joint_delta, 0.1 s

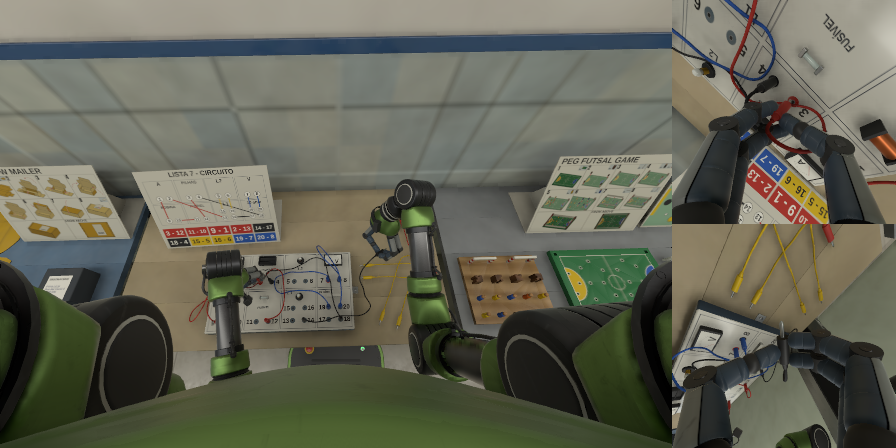R joints -5 1 113 30 -108 159, 380 -133 171, -51 3 -86, -62 -71 34, 7, tips 0 -12 128, 12 12 130, -12 11 130. L joints 12 -25 122 -18 -100 -65, 330 263 80, 32 -25 -91, -54 74 -39, 0, tips 0 3 142, 12 -15 149, -12 0 142. Torso joints 716. Base. Head 0 62. Camera 95 0 905, 47 0 -88, 0 -100 0

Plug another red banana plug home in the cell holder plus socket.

R500500500500500500493t500505497i500496498m500495497 L508502504499504467500t500479486i500531484m500512494 B500500500
